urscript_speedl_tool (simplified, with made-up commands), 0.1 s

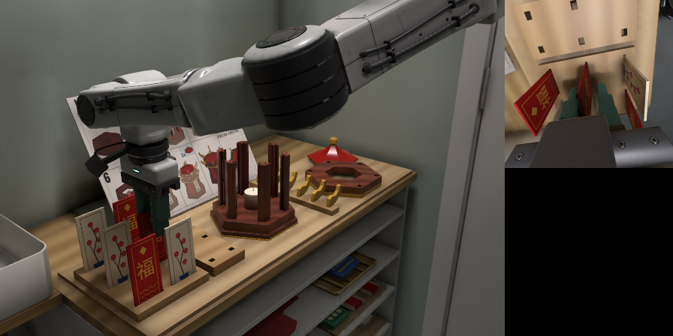R -170 426 789, 0 100 0, 75 0 -66, 26. Base. Camera 527, 0 38 93, 100 1 0

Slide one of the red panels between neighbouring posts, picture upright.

speedl(in_tool([0.000, 0.000, 0.000, 0.00, 0.00, 0.00]), a=5)
rq_move(255)
set_base([0.000, 0.000, 0.00])
